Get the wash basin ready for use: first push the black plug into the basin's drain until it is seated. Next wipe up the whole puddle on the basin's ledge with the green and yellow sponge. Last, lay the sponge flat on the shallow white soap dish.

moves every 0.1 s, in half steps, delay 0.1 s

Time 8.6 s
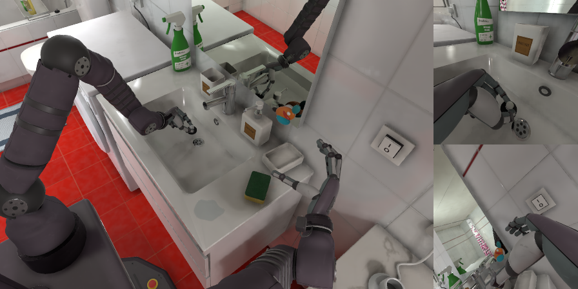C550 R550644356462510592584461539114t515476637i521609641m504609641r487610636l472611618e493590257 L474716450564576506510500401005t515474639i515445640m507462565r491464557l477465552e415594389

L524510466e570508450
L536516452e594516429
L536518452e594522425
L526524465e580528440
L514528479e565532462
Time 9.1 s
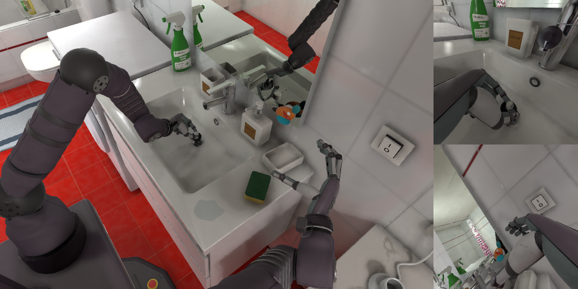C550 R550644356462510592584461539114t515476637i521609641m504609641r487610636l472611618e493590257 L480719443564576506510500401005t515474639i515445640m507462565r491464557l477465552e427596380

L504530492e548534480
L500528497
L499520498
hold
hold
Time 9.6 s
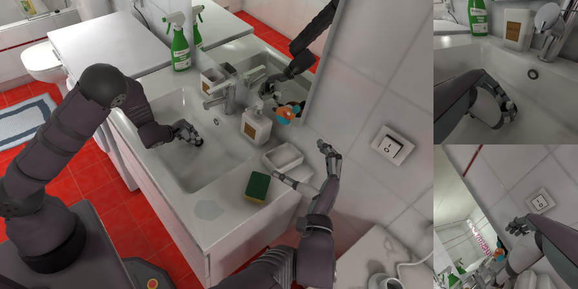C550 R550644356462510592584461539114t515476637i521609641m504609641r487610636l472611618e493590257 L481724442564576507510500401005t516473639i515445640m507462565r491464557l477465552e437602374

hold
hold
Lt500492498i501507498
Lt499500500i500500501
Lt500502500i500498500
Lt500504500i500496500
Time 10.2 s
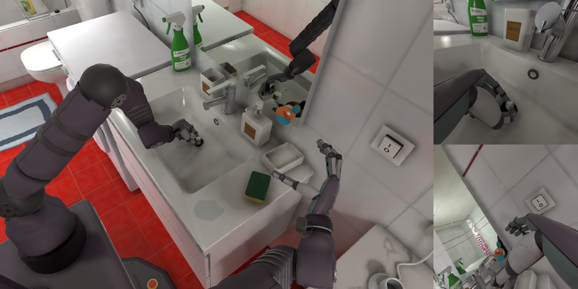C550 R550644356462510592584461539114t515476637i521609641m504609641r487610636l472611618e493590257 L481724442564576507510500401006t516474639i515445640m507462565r491464557l477465552e437602374

Lt500509500i500490500m500501503r500502503l500501502
Li500488501m500501507r500503507l501502505
Lt500505500i500487501m500501507r500504508l501502505
Li500490501m500500507r500502508l500501506
L499490498i500496501m500501507r500501506l500501505
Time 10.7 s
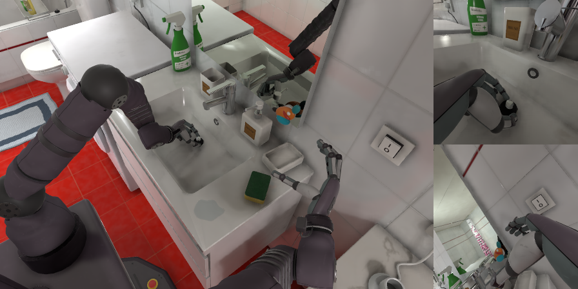C550 R550644356462510592584461539114t515476637i521609641m504609641r487610636l472611618e493590257 L481725441564576507510500401020t515483639i515433640m507463571r491467564l478467556e438602374

L499470498i500502500l500501504e498482478
L495456506i500504500m500501504l500501503e496476472
L488456520i500504500e494480479
L482468532e490490497
L478484537e489500516
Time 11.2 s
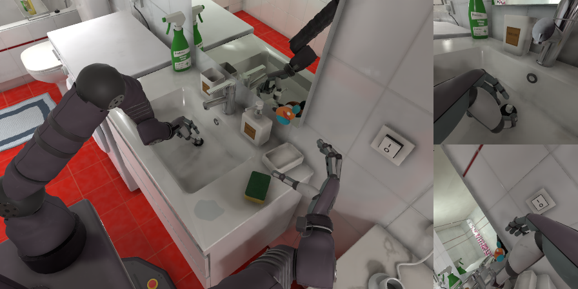C550 R550644356462509592584461539114t515476637i521609641m504609641r487610636l472611618e493590257 L480720442564576507510500401020t515483639i515433640m507465579r491468570l477468562e437599371

L482500532e494508522
L489512519e505516519
L495520506e513520513
L500522500e518522506
L502522499e516522505
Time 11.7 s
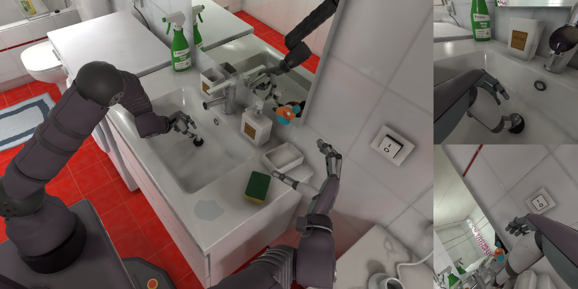C550 R550644356462510592584461539114t515476637i521609641m504609641r487610636l472611618e493590257 L477720448564577506510500401019t515483639i515433641m507465579r491468570l477468563e436601374

L504526499t498499501e519526505
L507528499e520526502
Lt494499501
R500500503 Lt492499501
L512524499t491498502
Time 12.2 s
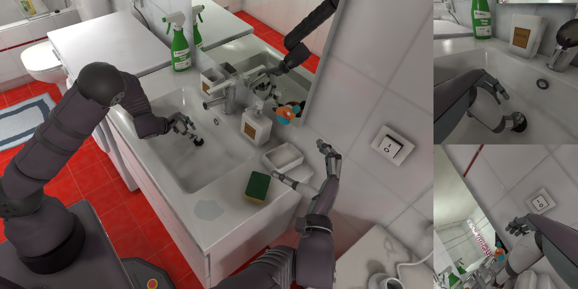C550 R550643356462509592584461539114t515476637i521609641m504609641r487610636l472611618e493590257 L476721448565576505510499400020t521484639i515433641m507465579r491468570l477468563e436602376

Lt490498502
L510524497t489498502
Lt488498501
Lt487497500
Lt487497500
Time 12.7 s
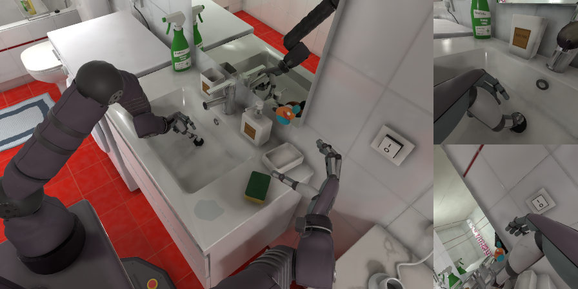C550 R550643356462509592584461539114t515476637i521609641m504609641r487610636l472611618e493590257 L477720448566575505509498400019t519483640i515433641m507465579r491468570l477468563e435602377

Lt486497500
Lt486497500
R501500502i499500500m500492500r500498500 L510528497t485497500
Ri497500500m500463493r500475500l499490505
Ri495500500m501437470r501441483l499455506 Lt485497500
R500500503i495500500m502441450r503430452l503424481 Lt485497499
Rm502464450r504451439l506434448 Lt484497499
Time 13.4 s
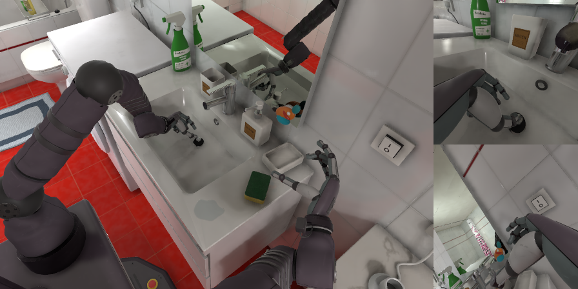C550 R550643356462509592584461539093t515475637i517609641m504557622r488565628l471581627e493590257 L477720448566575505510498400019t517483640i515433641m507465579r491468570l477468563e435601377

Rr503481454l505468442
Rm501497488l503496467 Lt484497499
Rm500499496r500500493l501502488 Lt484497499
R500502503498502501500t500505502i500494500m500500498l501501495 L506528498
R494510502491512505500t500511502i500488500m500500499r500500499 L503516498t484497499
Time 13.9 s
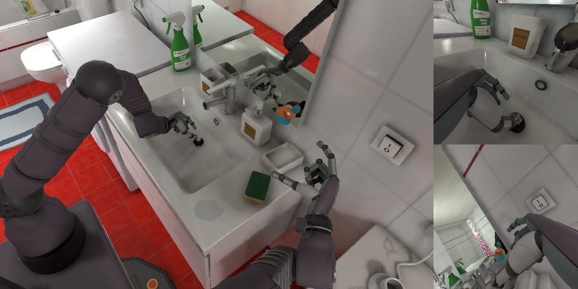C550 R550643356462509592584461539082t515475637i515609641m506535581r491532571l477531566e493590257 L477720448566575505510498401019t516483639i515433641m507465579r491468570l477468563e435601377

R487518503481522508500t500511502i500488500 L503504498t484497499
R480524503473528511500t500513501i500488500 L499490498t484497499
R478526502470532513500t500504501i500496501l500500499 L496474498
R477528500470534513500t500514502i500486500m500500497r500501497l500501497 L494450495t497500500
R476526498469534512500t500502500i500496500m500500499r499500500l501500500 L489426493t511502501
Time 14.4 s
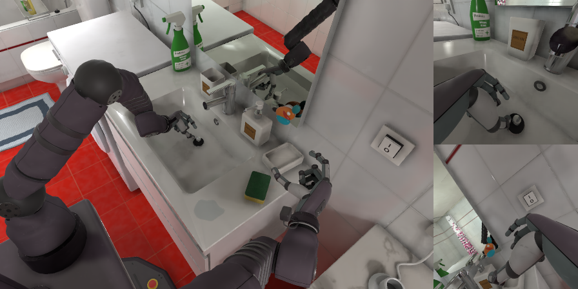C550 R549649357477521595592473528059t515491640i515593641m506535580r491532570l478531562e486585256 L478718448564577506510499401016t500480638i515433641m507465579r491468570l477468563e435600375

R476526498469532512500t500500499m500500501r500500501l500500501 L481410485t514503501e435428472
R478526502469532512500t500497498m500500502 L469402476e414420468
R481524502470534513500t500503500i500493499m501500500r500500499l500500499 L457394468t505501500e394414461
R481524502468534515500t500514501i501482498m500500496r500500496l500500497 L448392459e377416456
R480522500470532513500t499500500i500502500m500499500r500499500l500500501 L440400455500502500500e368426458
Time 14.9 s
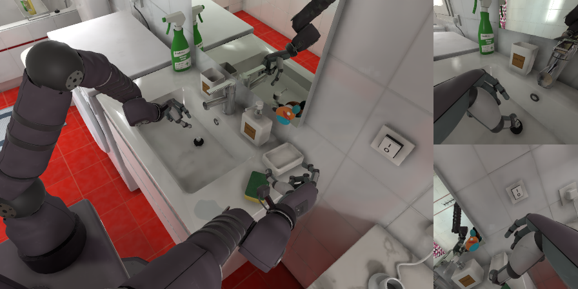C550 R546655357498541591599486509049t515496640i515584640m507535580r491532570l478532562e475578255 L472698444564577507511500401019t514483639i515434641m507465579r491468570l477468563e420585368

R480522503473530514500t500496499m500500501r500500501l500500501 L438412452500504500500e362438463
R481520505476526511500 L441434457499510498500e370456477
R485514504480520510500 L451454462499514498500
R488510504483516508500 L458468472500518497500
R491510502485514507500e481492525 L462472474499520496500
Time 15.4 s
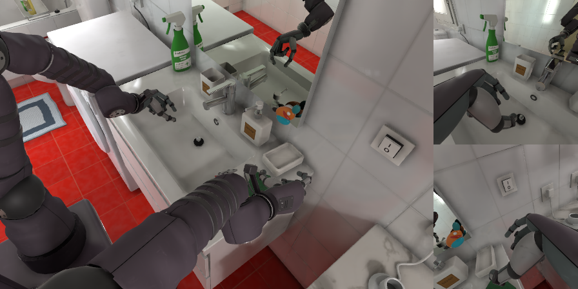C550 R543660357510556582600494492053t515495640i515589641m507535580r491532570l478532562e468575259 L461683436565576504506500400019t515483639i515434641m507465579r491468570l477468563e393572361

R491510502486514505500e482494526 L463474475499520496500e393498515
R492508499488514504500e484494525 L465478474498518497500
R493506501488512504500 L468482475499514498500
R494506499491510505500 L469482476499512498500
R496506501491510505500 L467482477500512497500
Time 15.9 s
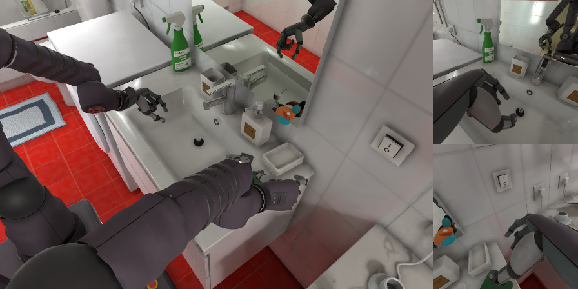C550 R541663357516565575598497482053t515494640i515589641m507535580r491532570l478532562e464573264 L453677430566575494492499400019t515483639i515434641m507465579r491468570l477468563e373571362

R494506499491510505500 L467480477500512497500
R493506501491510505500 L467480477499512498500e525490448
R491508502485516507500 L451472467499518498500e545488427
R487514503479524509500 L430460453500526497500e570490408
R480526503480522510500 L414450438499532496500e588496404
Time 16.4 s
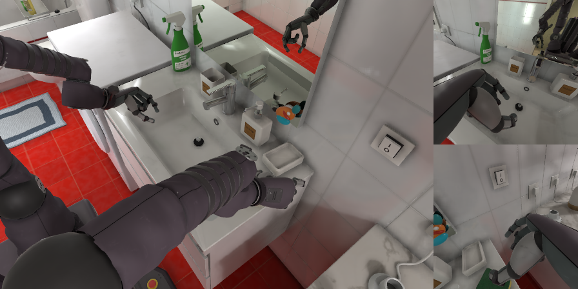C550 R541665357520571567596499473053t515494640i515589641m507535580r491532570l478532562e463573267 L445673424567573488482500402019t515483639i515434641m507465579r491468570l477468563e376569351

R470540503e490502543 L408448434498534494500e595504424
R461560502e486504551 L419454439496530495500e583510453
R450574504e484506561 L435462452498526497500e564510478
R447572503 L457474468499518498500e539506495
R450560504 Le520504502
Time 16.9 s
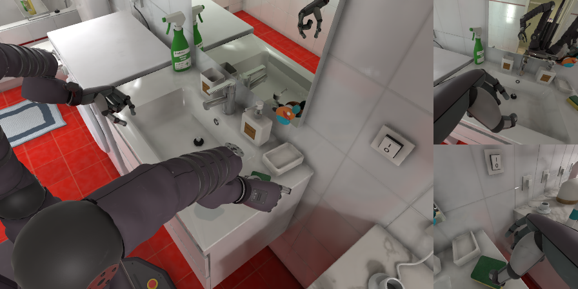C550 R533676358522577560594501465053t515494640i515589641m507535580r491532570l478532562e461574276 L428663412565571473462500407019t515483639i515434641m507465579r491468570l477468563e394570336

R464538503
R480520500
L499498498
hold
hold
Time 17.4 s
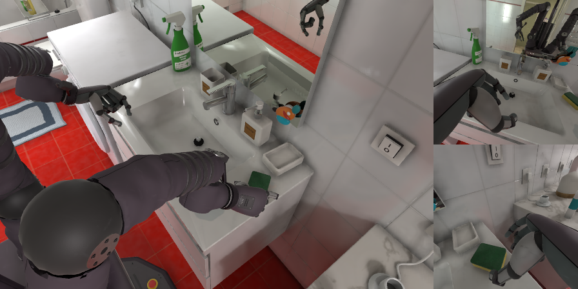C550 R528683359522577560594501465053t515494640i515589641m507535580r491532570l478532562e460575283 L426662411564571471459500409019t515483639i515434641m507465579r491468570l477468563e396570336

hold
L499498498
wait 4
R498498497
hold
hold
hold
R503510510
R508524524
R515538539
R518546546
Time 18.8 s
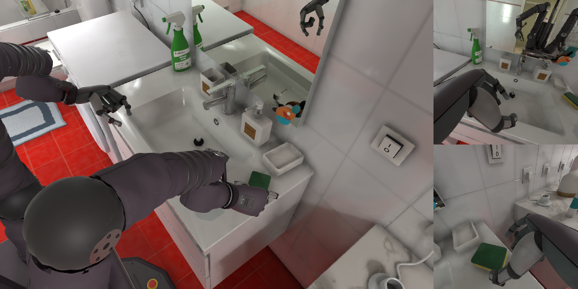C550 R528685360522577561594501465053t515494640i515589641m507535580r491532570l478532562e460576285 L426662411564571471459500409019t515483639i515434641m507465579r491468570l477468563e396570336

R516546543
R511544534
R508540524
R505536516
R503524510
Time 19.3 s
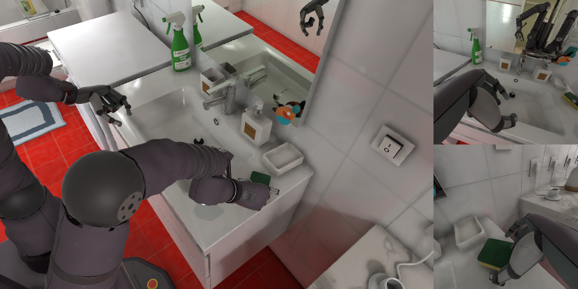C550 R532694369522577560594501465053t515494640i515589641m507535580r491532570l478532562e462582299 L426662411564571471459500409019t515483639i515434641m507465579r491468570l477468563e396570336

hold
hold
R499500498
hold
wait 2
Rt500506500i500494500
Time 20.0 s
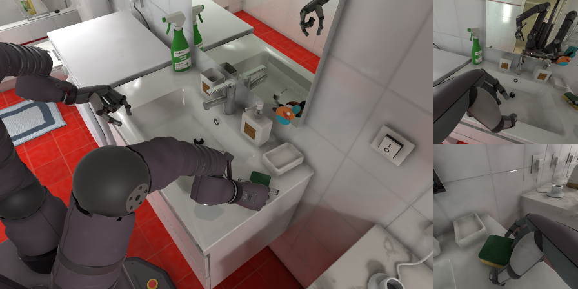C550 R532698370522577560594501465053t515494640i515589641m507535580r491532570l478532562e463585303 L426662411564571471459500409019t515483639i515434641m507465579r491468570l477468563e396570336

Rt500512500i500488500
Rt500512500i500488500
Rt500504500i500499500
Rt500503500i500496499m500500499r500500499l500500499
Rt500507500i501492498m500500496r500500496l500500497
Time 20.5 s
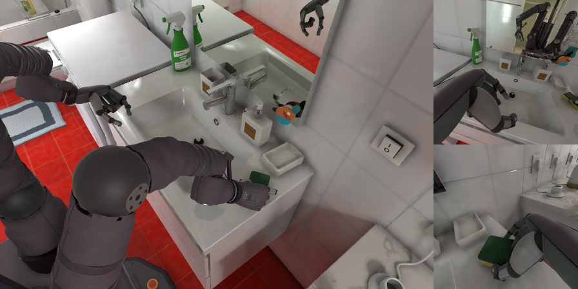C550 R532698370522577560594501465038t515505640i515580641m507535580r491532570l478532562e463585303 L426662411564571471459500409019t515483639i515434641m507465579r491468570l477468563e396570336

R498496497
R485482491t500507500i500492499m500500496r500500496l500500497
R471466485t500507500i500493500m500500496r500501496l500501497
R450456478m500500496l500501497
R435456472t500507499i500493499m500500496r500501497l500501497
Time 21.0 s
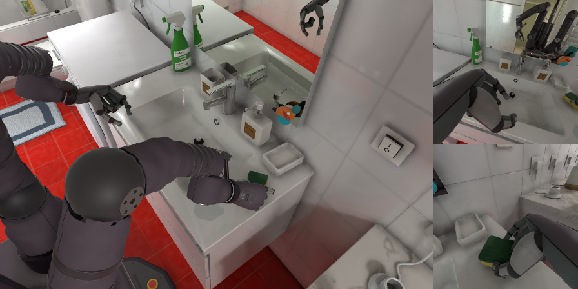C550 R529695369522577561594501465030t515510640i515573640m507535573r491533564l478532558e462583300 L426662411564571471459500409019t515483639i515434641m507465579r491468570l477468563e396570336

R416470464500498500500t500507499i500493499m500500496r500501497l500501497
R401486458499492498500t500505499i500495499m500500496r500501497l500501497
R388500453500490500500t500503500m500501498r500502498
R380506449500488500500t500502500i500498500m500501500r500501500l500501500
R378508448500488500500t500502500m500500503r500500503l500500502
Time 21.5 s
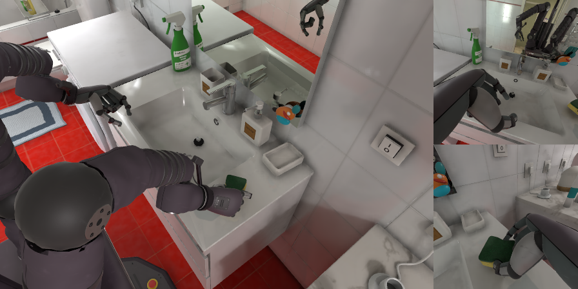C550 R510690361520577561595500469027t515511639i515571640m507536568r491535560l478534554e455576289 L426662411564571471459500409019t515483639i515434641m507465579r491468570l477468563e396570336

R385508450500490500500t500502500m500500504r500498504l500499504
R404506458500492500500i500498500m500499505r500498504l500499504e466488476
R426504466500494500500t500502500m500500504r500499504l500499503e471490482
R456502479m500500504l500499502
Rr500500503l500499502
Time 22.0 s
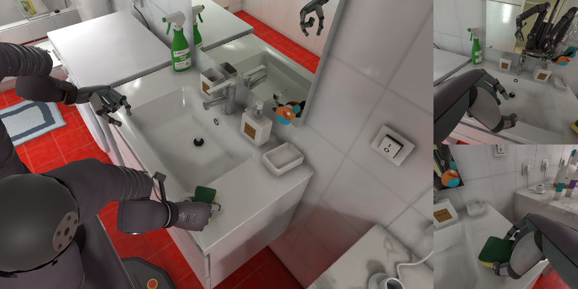C550 R488692352516576563597500475030t515510640i515573641m507535574r491533565l478533558e448572283 L426662411564571471459500409019t515483639i515434641m507465579r491468570l477468563e396570336

Rt501502500m500500502
Ri501498500m500500502l500500502
Rr500499501
hold
hold
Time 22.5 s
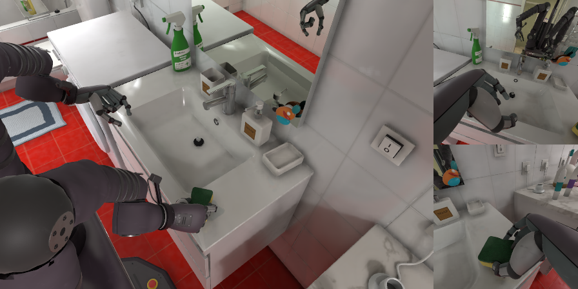C550 R487692352516577562597500475031t515509640i515574641m507535578r491533568l478532561e447572282 L426662411564571471459500409019t515483639i515434641m507465579r491468570l477468563e396570336

R499516498
R500534497
R511540494r500500501
R521532491
R534518489m500500501
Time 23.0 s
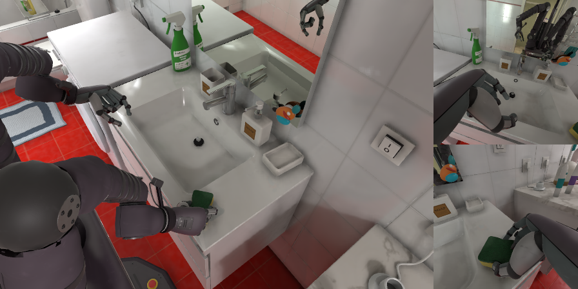C550 R488697352516577562597500476031t515509640i515574641m507535578r491532569l478532561e446574288 L426662411564571471459500409019t515483639i515434641m507465579r491468570l477468563e396570336

R540508487t500503500
R547502486
R547500486
R548500490
R542500498
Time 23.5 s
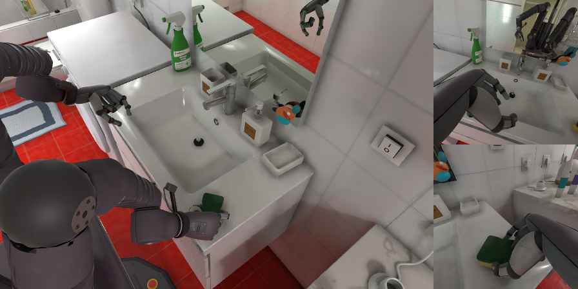C550 R497699349516577562597500476032t516508640i515574641m507535579r491532569l478532561e450575290 L426662411564571471459500409019t515483639i515434641m507465579r491468570l477468563e396570336

R521500511
R499500521
R476500521
R461500518
R451500515
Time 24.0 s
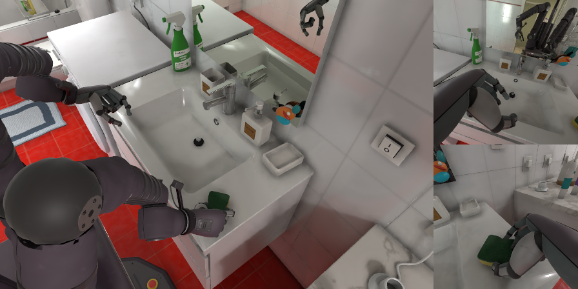C550 R499699352516577562597500475032t516508640i515574641m507535579r491532569l478532561e452576291 L426662411564571471459500409019t515483639i515434641m507465579r491468570l477468563e396570336

R449500512
R449500512
R450498511
R452492510
R459482509
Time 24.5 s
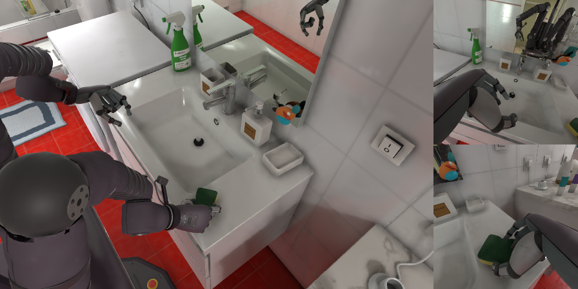C550 R489698355516576562597500475031t516509640i515574641m507535579r491532569l478532561e447576293 L426662411564571471459500409019t515483639i515434641m507465579r491468570l477468563e396570336

R479464509
R502450509
R523452510500508500500
R537462515500516500500
R557472524500526500500
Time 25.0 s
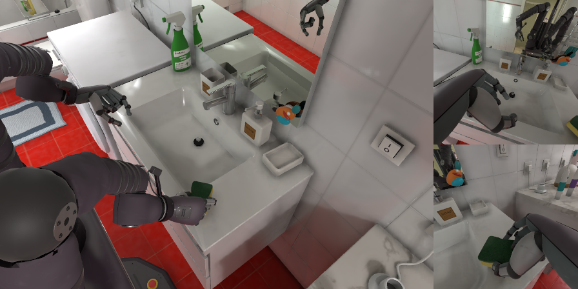C550 R487691357517577562596500473031t515509640i515574641m507535579r491532569l478532561e447573286 L426662411564571471459500409019t515483639i515434641m507465579r491468570l477468563e396570336

R576474532500532500500e512510526
R595474540500538500500
R607470546500542500500
R610468551500544500500
R608470548500542500500
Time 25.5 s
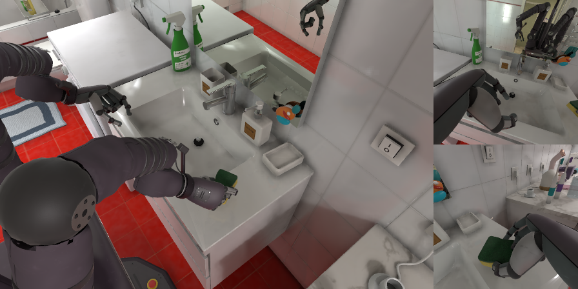C550 R506685365533577555586500449031t515509640i515574641m507535579r491532569l478532561e450575290 L426662411564571471460500409019t515483639i515434641m507465579r491468570l477468563e396570336

R589474540500536500500
R569480530503528500500
R541486516
hold
hold
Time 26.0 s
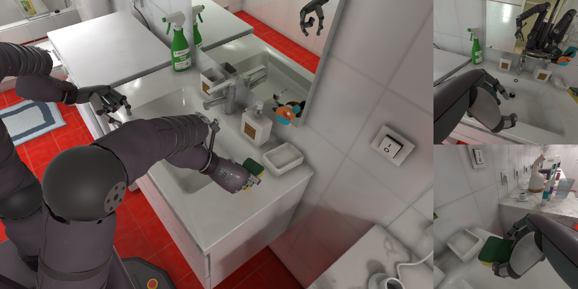C550 R523681372544577547573500432031t515509640i515574641m507535579r491532569l478532561e456580299 L426662411564571471459500409019t515483639i515434641m507465579r491468570l477468563e396570336

hold
hold
hold
hold
R517500512500506500500
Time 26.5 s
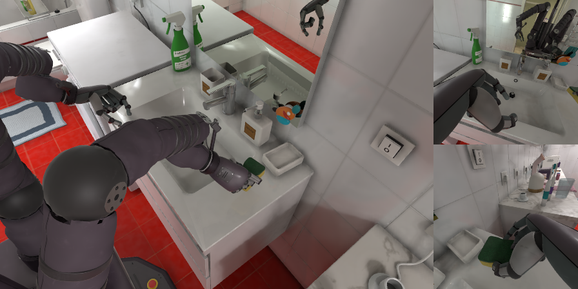C550 R523681372544576547573501432031t515509640i515574641m507535579r491532569l478532561e457581300 L426662411564571471459500409019t515483639i515434641m507465579r491468570l477468563e396570336

R535502529500510500500
R559504550500516500500
R575504564499518498500e527556568
R588504574500520500500e535570577
R593504577500522500500
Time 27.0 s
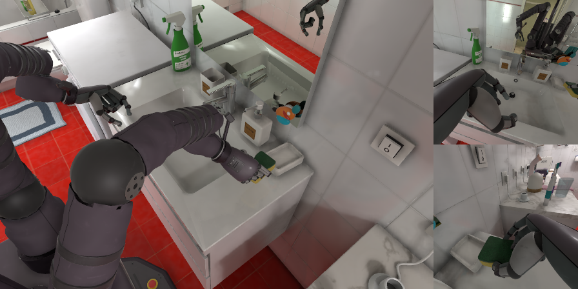C550 R534682380548577542566500425031t515509640i515574641m507535579r491532569l478532561e460586307 L426662411564571471460500409019t515483639i515434641m507465579r491468570l477468563e396570336

R593504577502522499500
R588506574502520499500
R575506564502518499500
R559510550502514499500
R537522532502510499500
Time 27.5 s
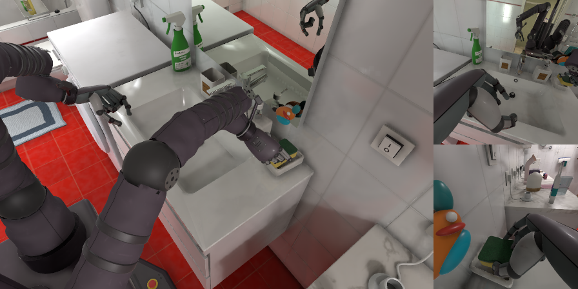C550 R553683396554577534554500416031t515509640i515574641m507535579r491532569l478532561e470606323 L426662411564571471460500409019t515483639i515434641m507465579r491468570l477468563e397570335

R519536515502504499500
R508540504
R502536499
R500524497
hold
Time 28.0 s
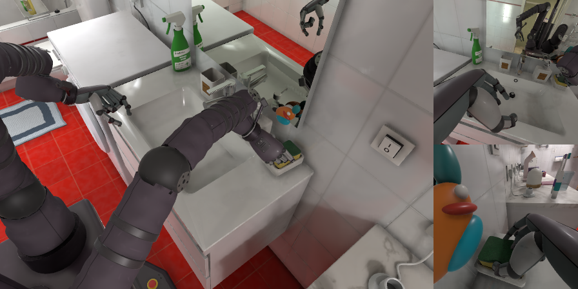C550 R557691399555577533551500414031t515509640i515574641m507535579r491532569l478532561e474616328 L426662411564571471459500409019t515483639i515434641m507465579r491468570l477468563e396570335

hold
hold
hold
hold
hold
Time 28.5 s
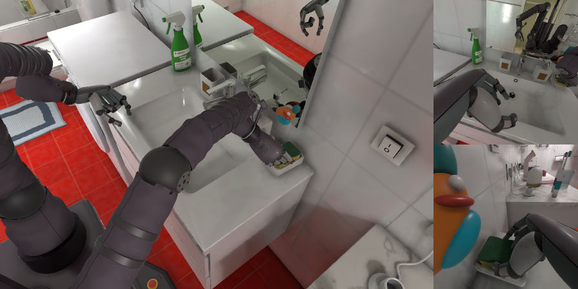C550 R557692399555577533551500414031t515509640i515574641m507535579r491532569l478532561e474617328 L426662411564571471459500409019t515483639i515434641m507465579r491468570l477468563e396570335

Rt500502500i500498499
Rt500497500i500503499l500500501
Rt500493500i500508499m500500501r500500501
Rt500492500i500508500
Rt500494500i500507500
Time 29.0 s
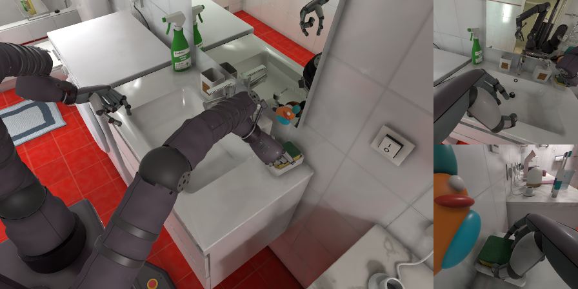C550 R557692399555577533551500414039t515504640i515580641m507535579r491532570l478532562e474617328 L426662411564571471459500409019t515483639i515434641m507465579r491468570l477468563e396570335

Ri500503500
Rt500499500
hold
R499496498
hold
